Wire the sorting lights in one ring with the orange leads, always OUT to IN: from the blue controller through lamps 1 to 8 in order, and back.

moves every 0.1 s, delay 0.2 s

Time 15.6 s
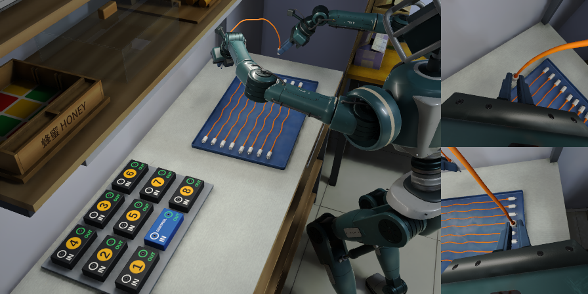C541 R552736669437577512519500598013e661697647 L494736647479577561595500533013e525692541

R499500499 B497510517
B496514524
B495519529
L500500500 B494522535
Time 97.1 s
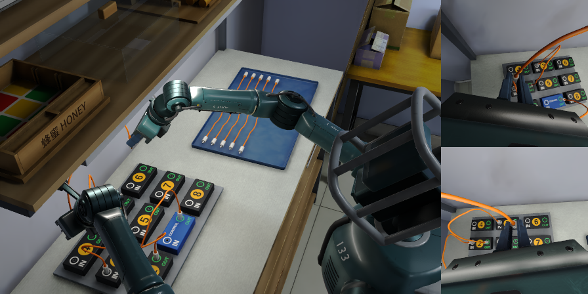C541 R435703485437577512519500598012e540682497 L416703418452577542566500575013e486675335

B501508500
B501506500
hold
hold
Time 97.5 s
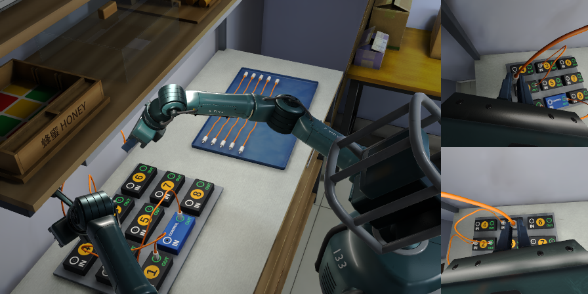C541 R433703481437577512519500598012e538682493 L414703414452577542566500575013e484675331

hold
hold
hold
R491519504 L490519507
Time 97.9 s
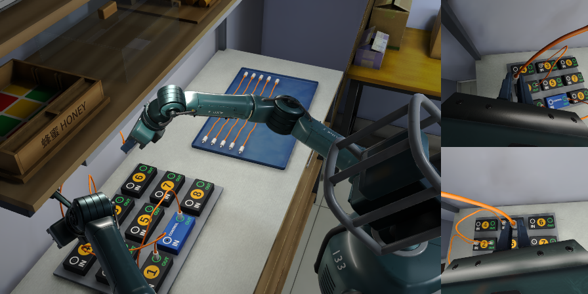C541 R433703480437577512519500598012e538682493 L413703413452577542566500575013e484675331

R483538508500501500500 L480538514
R478550510 L475549517
R480548509 L479547514500501501500
R489549504 L488548508
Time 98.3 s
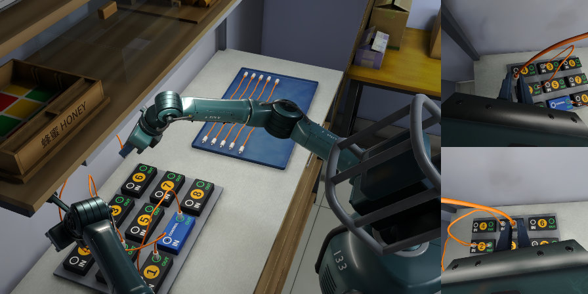C541 R429710482437577512519500598012e536686491 L409711416452577542566500575013e482679335

R496552502 L495551505
R496548502501500500500 L496547516
R492540502 L494540529
R491532502 L493532532
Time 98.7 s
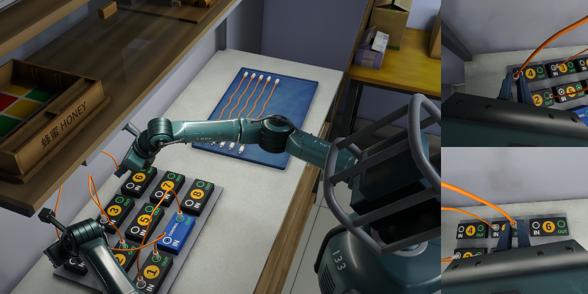C541 R424732484437577512520500598012e533697489 L403732420452577542566500575013e480690341

R493526502 L494525525
R496518501 L497517514
R499513500 L499513505
R500508500 L500508500
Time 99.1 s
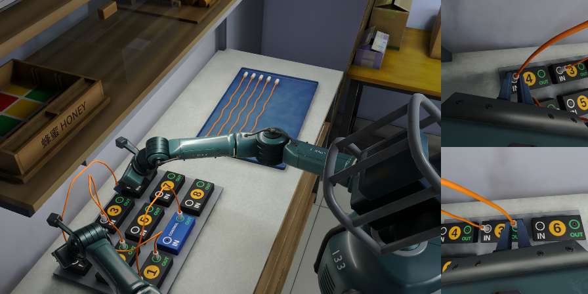C541 R420746484437577513520500598012e530704485 L400747431452577542567500575013e481699356

R500504500 L500504500
hold
hold
R500504499 L500505500
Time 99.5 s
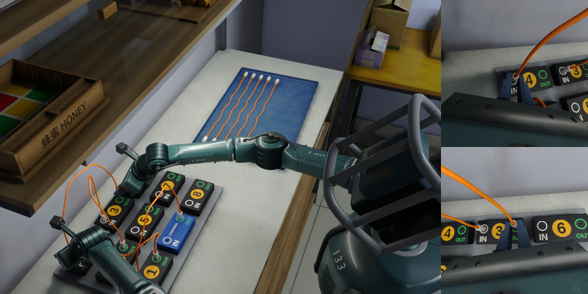C541 R420750484437577513520500598012e530706484 L400750433452577542566500575013e481702358

R500509498 L501510499
R500511498 L501512499
R500509499 L500510499
R501510499 L500510499
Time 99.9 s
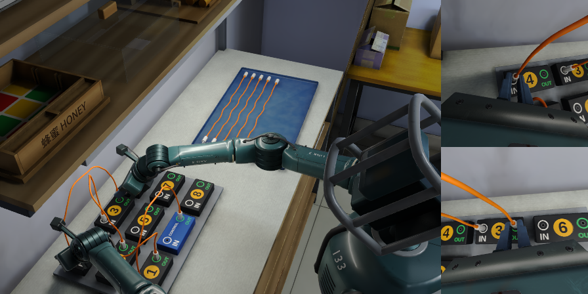C541 R420752484437577513520500598012e530707484 L400752433452577542566500575013e481703358

R501513499 L500512499
R501515499499500497500 L501514499499500498500
R501517499 L501517499498500497500
R501517499499500496500 L501520499497500496500
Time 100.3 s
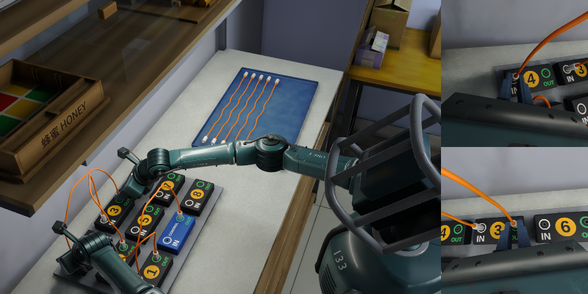C541 R420754484436576513520500598012e530708484 L400754433451576543566500575013e481704358

R501521499 L501523499496500496500
R502521499499500495500
hold
hold
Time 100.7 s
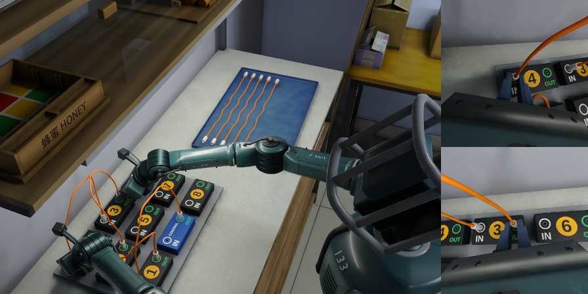C541 R420755484436576513520500598013e530709483 L400756432451576543566500575013e482705360

R501522499 L501522498
R501524499 L501524498496500496500
R502526499499500494500 L501526498
R502527499 L502528498496500495500
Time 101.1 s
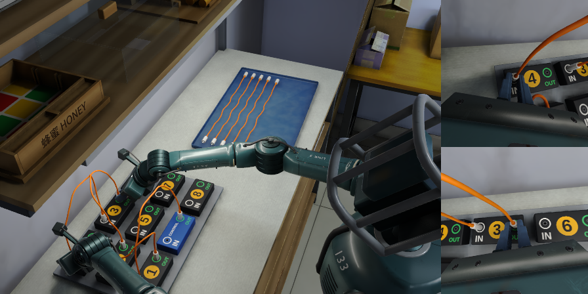C541 R420755484436576513520500598013e529709483 L400756432451576543566500575013e482705360

hold
hold
hold
R501517499499500496500 L501518499497500496500
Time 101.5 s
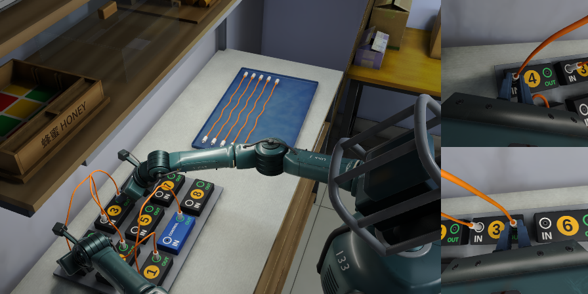C541 R420756484437576513521500598013e529709482 L400756432451576543566500575013e482706361

R500508499499500497500 L501509499498500498500
R500503499499500498500 L500504499
R500499499500499500500 L500499500499500499500
R499498499 L500498500
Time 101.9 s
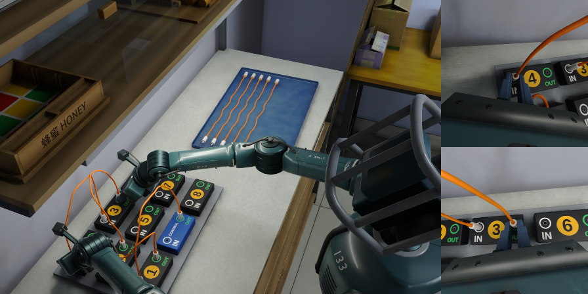C541 R420756484437577513521500598012e530709483 L400756432451576543566500575013e481705359

L500498500500500500500
hold
hold
hold
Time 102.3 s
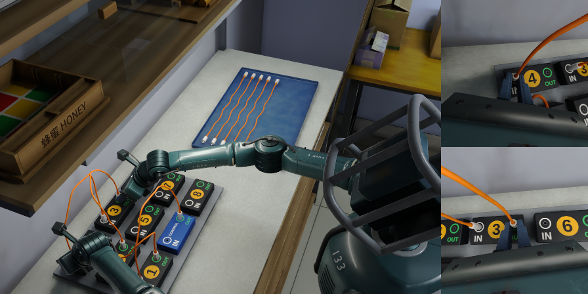C541 R420756484437577513520500598012e530708484 L400756432452577542566500575013e481704359

R500498499500500501512 L500498500501500500511
hold
hold
R500501501
R503494500 L504495493
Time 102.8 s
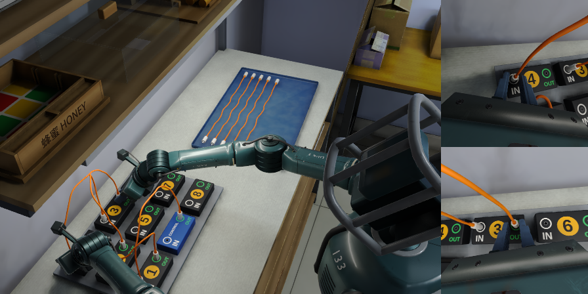C541 R420755483437576513520500598024e530708484 L400755433452576543566499575024e481704359

R511479498 L511480481
R513466497 L511467471
R508462498 L505463468
R501460499 L499461476e500476476
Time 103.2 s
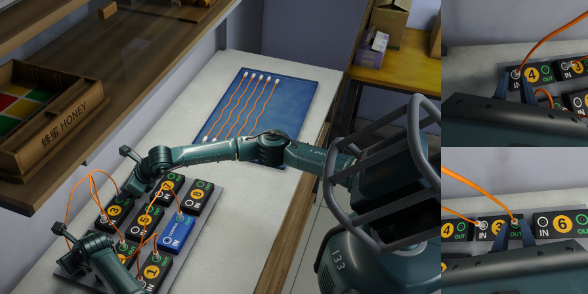C541 R423750483437576513520500598024e532706488 L403749428452576543566500575024e480700351

R499455500 L499455488
R500450499499500500500 L501450497
R501450499 L500450499499500500500
R502450499 L499450500
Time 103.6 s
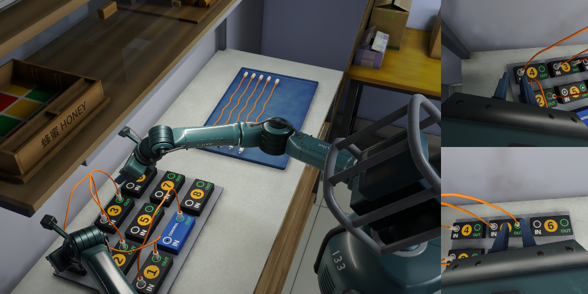C541 R424731483437576513520500598024e533698490 L403731420452576543566499575024e480690340

R503451498 L500450501
R504455499 L500455501
R504464498 L500464500
R502477499 L499478500
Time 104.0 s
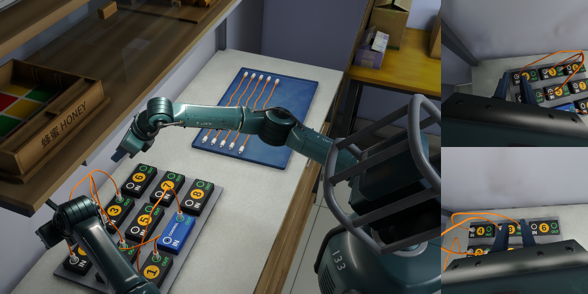C541 R425710483437576513520500598024e533687487 L403710419452577543566500575024e481681342

R501490499 L499490500
R500499500
hold
hold
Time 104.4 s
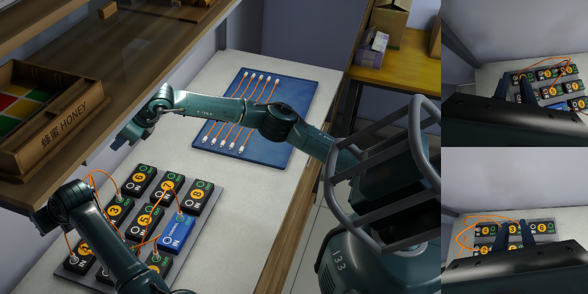C541 R426702482437577513520500598024e533682485 L403701419452577543566500575024e483677346

hold
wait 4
B500498500
B500496500
B500493500
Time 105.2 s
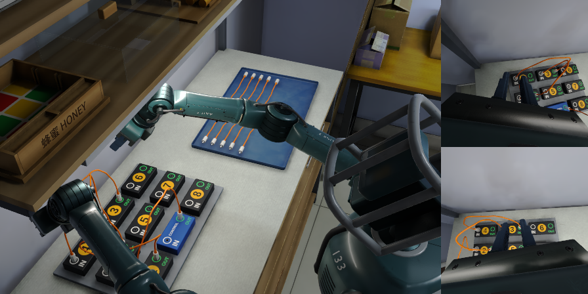C541 R426702482437576513520500598024e533682485 L403702419452577543566500575024e483677346

B499491500
B499489500
B499487500
B499485500
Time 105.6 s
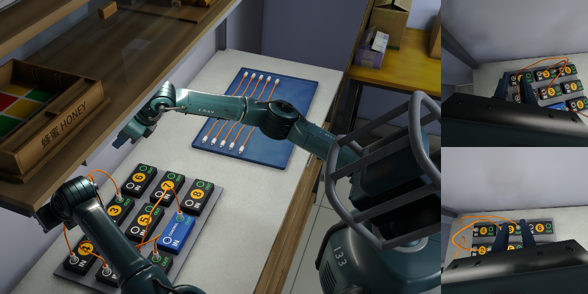C541 R427702485437576513520500598024e534682487 L405702422452577543566500575024e484677348

B499483499
B499481499
B499479500
B499477500
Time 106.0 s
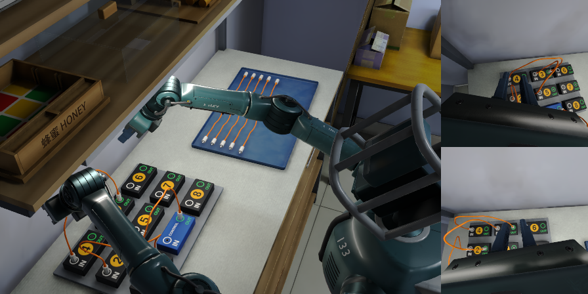C541 R430702491437576513520500598024e536682493 L408702428452577543566500575024e486677354

B498475500
B498473500
B498472500
B498470499
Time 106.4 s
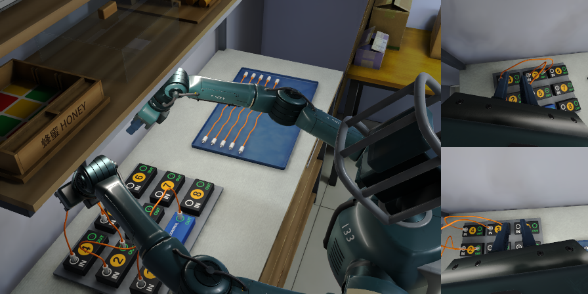C541 R434702501437576513520500598024e540682502 L412702438452577543566500575024e490677363

B498469499
B498467499
B498466500
B498465500
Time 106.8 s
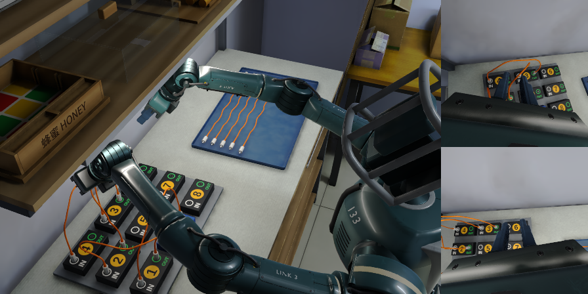C541 R440702513437576514521500598024e546682513 L417702450452577543567500575024e496677374

B498464500
B498462499
B498461499
B498461499
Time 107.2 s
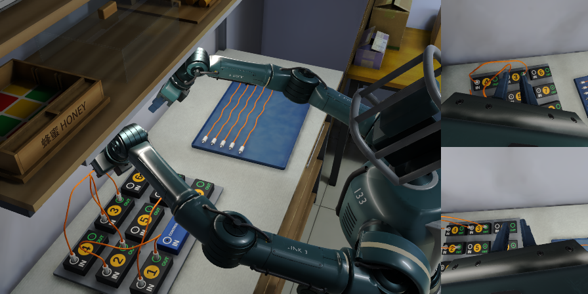C541 R446702527437576514521500598024e552682527 L424702464452577543567500575024e502677388

B497461500
B497460500
R500500500 B498459500
B498459499
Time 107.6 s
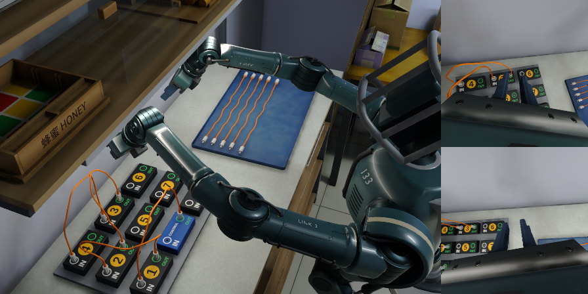C541 R454702542437576514521500598024e559682542 L431702479452577543567500575024e509677403

B498459499
B497458499
B497458500
B497459500
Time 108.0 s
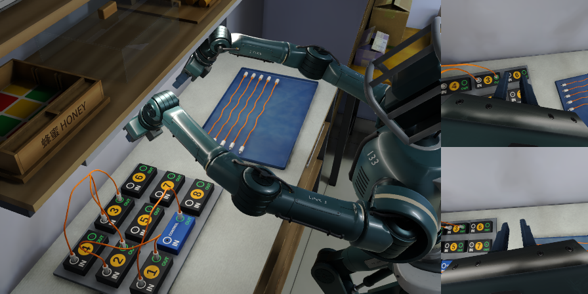C541 R461702559437576514521500598024e567682558 L438702496452577543567500574024e516677420

B498459499
L500500500 B498460499
B498460499
B497460500
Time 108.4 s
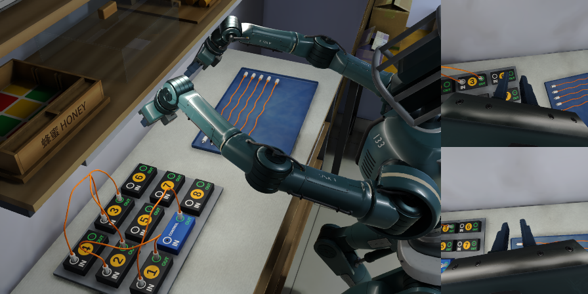C541 R469702575437576514521500598024e574682574 L446702512452577543567500574024e523677436

B497461500
B498462500
B498463499
B498464499
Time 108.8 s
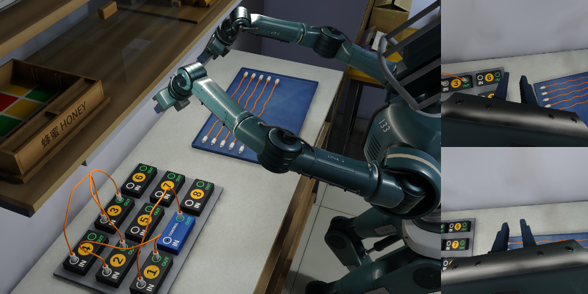C541 R476702590437576514521500598024e582682590 L453701528452577543567500574024e531677451

B498465499
B498467500
B498468500
B498470500
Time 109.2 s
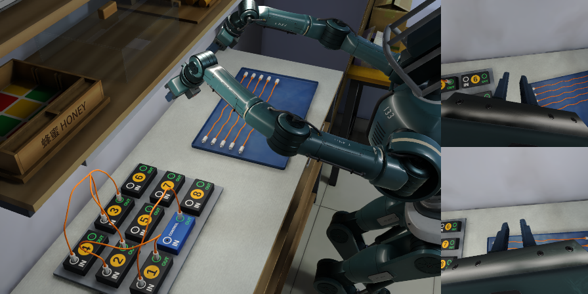C541 R483702605437576514521500598024e588682604 L459701542453577543567500574024e537677466

B498471499
B498473499
B499474500
B499476500
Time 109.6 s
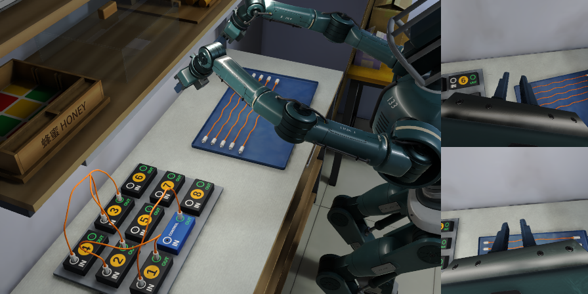C541 R488702616437576514522500598024e594682616 L465702554453577543567500574024e543677477

B499478500
B498480500
B499482500
B499484500
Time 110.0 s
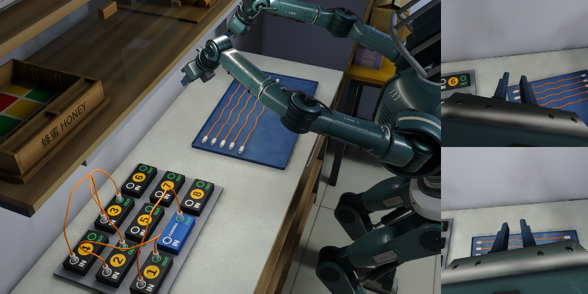C541 R492702625437576514522500598024e599682625 L469702563453577543567500574024e547677487

B499486499
B499488500
B500491500
B500493500
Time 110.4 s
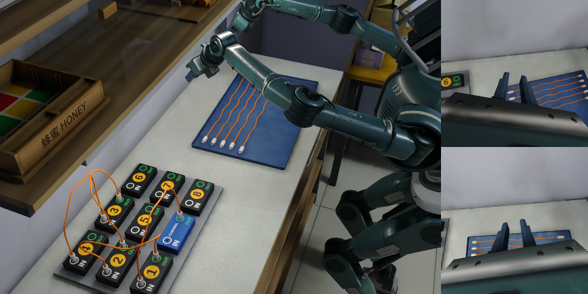C541 R495702632437576514522500598024e602682632 L472702569453577543567500574024e550677493

B500495500
B499497500
hold
hold
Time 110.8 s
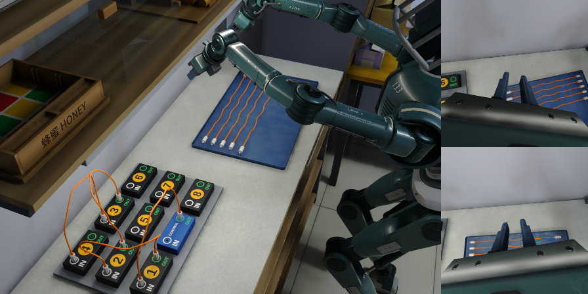C541 R496702634437576514522500598024e603682635 L473702571453577543567500574024e551677496

hold
hold
hold
R512512503503496494500 L510513498494503499500
R523525507506491488500 L520525497488507497500
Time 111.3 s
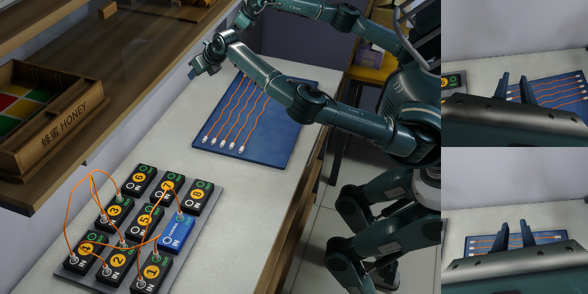C541 R497702634437576514522500598024e603682635 L473702571453577543567500574024e552677497

R529531510507490486500 L524531497485509496500
R528530509506490486500 L524529497485509496500
R527528508506489486500 L523529495485508497500
R526527508507489486500 L522527495485508497500
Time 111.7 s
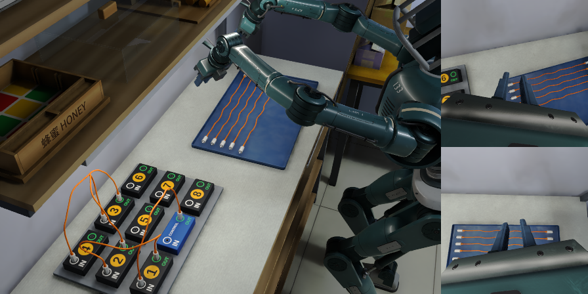C541 R504710637446583515512490599024e606684640 L480710571459584536573507568024e551678496

R525526508507490486500 L521526495485509496500
R524524508507490485500 L520525495485509496500
R524523508507490485500 L519524494485508496500
R523523508507490486500 L517522494485508497500
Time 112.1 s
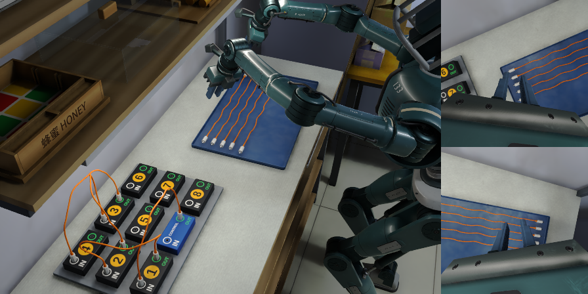C541 R515722641461591517493479597024e610687646 L489721569467592521582517555024e551679497

R522522508506490486500 L517521495485508497500
R522521509506490486500 L516521495485508496500
R521519508507489486500 L515520494485509496500
R520518509507490486500 L514518494485509497500
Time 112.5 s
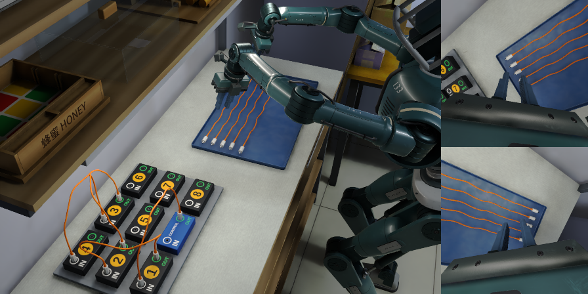C541 R525732645477595523474472592024e611690648 L497731567474596504588523541024e551680501

R518517508507490486500 L513517494485508497500
R518516508507490485500 L512516494485508496500
R517515508507490485500 L512516493485508496500
R516514508507490486500 L511515493485508497500
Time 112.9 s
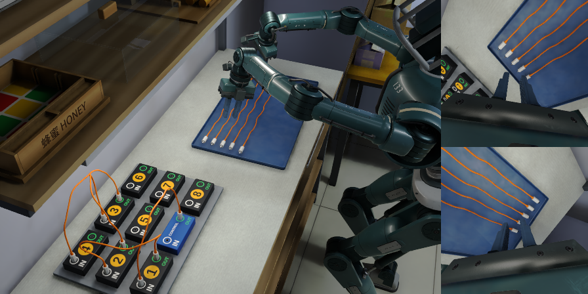C541 R533740649492595531454469583024e612691649 L503739565478597486594525524024e552682507

R515513508507490486500 L510513493485509497500
R515512508507490486500 L509512494485509497500
R513511508507490486500 L507511493485508496500
R512510507506489486500 L507510493485508496500
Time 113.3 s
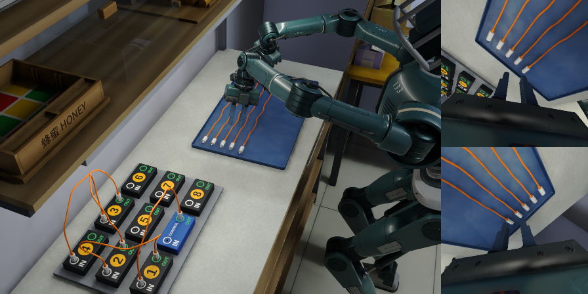C541 R540746652507591542436472572024e611693648 L508745562481592467597522507024e553685514

R511509508506489486500 L506509493486508497500
R511508508507490486500 L505509493486508497500
R510507507507490486500 L504507493485508497500
R509506507507490486500 L504506493485509497500
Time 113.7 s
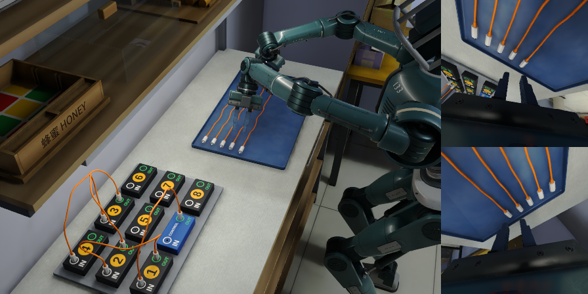C541 R546750656517583553421480558024e609694646 L511750559481585450598516491024e555689521

R508505507507490486500 L503505493485509497500
R507504507507490487500 L501504493486508497500
R506503506506492489500 L501504495488507497500
R504502505504494491500 L500502496491505498500
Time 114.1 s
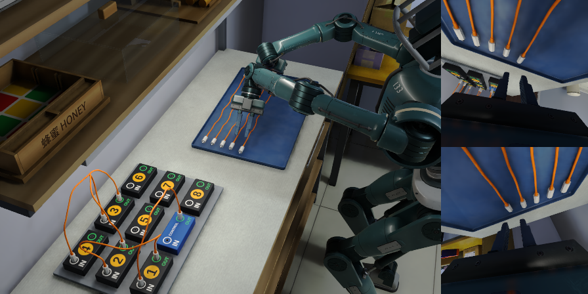C541 R549753659524572565410491543024e607696644 L513752556478573435597508476024e558693527

R503502504502496495500 L500502496495503499500
R503503504 L500503495
R502502503 L500503496
R501501501
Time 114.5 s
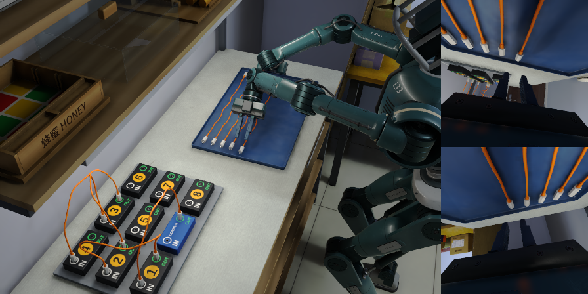C541 R551754662526564572406500534024e607697643 L513754554475565428595500468024e559696530

hold
hold
R500509500 L500509502
R499519500 L501518503
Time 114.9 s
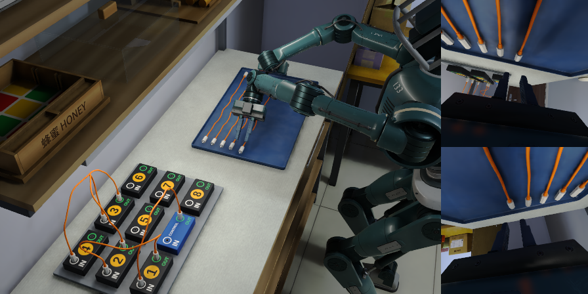C541 R552755662526564572406500534024e607697644 L513754553475564428595500467024e559696529

R499524500 L501523504
R500522499 L500521503
R501517499 L500516501
R500512500 L500511501
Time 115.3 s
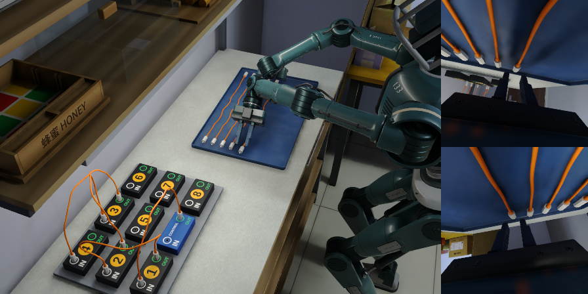C541 R552762662526565572406500534024e606700643 L513762554475564428595500468024e560700531

R500507500 L500507501
R500504500 L500504500
L500502500
hold
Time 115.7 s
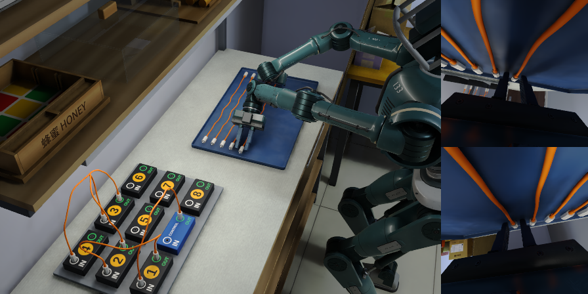C541 R552767662526564572406500534024e606703642 L513766554475564428595500468024e561704533

R500502500500500500476 L500502500500500499476
hold
hold
hold
hold
